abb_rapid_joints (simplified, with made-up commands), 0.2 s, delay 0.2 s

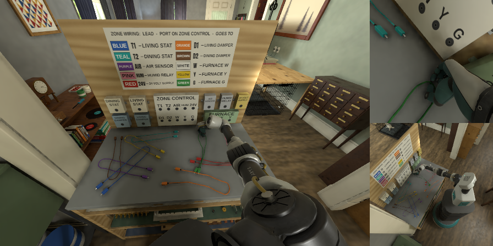R joints 36 40 35 -129 46 149, 567 -520 845, 1 0 -100, 99 -17 1, 5, tips 17 30 106, 19 56 107, 6 43 75, -10 40 66, -22 39 59. Torso joints 400. Base. Head -33 39. Camera 68 -52 1513, 64 -42 -64, -55 -84 0
MoveAbsJ [35.9,39.7,35.3,-129.2,45.9,148.6], v10, fine, tool0;
g_MoveTo 5.2;
Set_thumb [17.4,29.5,105.9];
Set_index [18.7,56.1,107.2];
Set_middle [6.3,43.3,74.5];
Set_ring [-9.7,40.1,65.8];
Set_little [-21.6,39.0,59.1];
Set_torso [400.3];
Set_base [0.0,0.0,0.0];
Set_head [-33.2,39.1];

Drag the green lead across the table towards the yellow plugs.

MoveAbsJ [35.7,39.5,34.9,-129.3,45.9,148.4], v30, fine, tool0;
g_MoveTo 0.0;
Set_thumb [18.4,37.1,103.9];
Set_index [19.9,47.6,104.4];
Set_middle [6.3,43.3,72.5];
Set_ring [-9.8,40.3,65.3];
Set_little [-21.1,39.3,58.4];
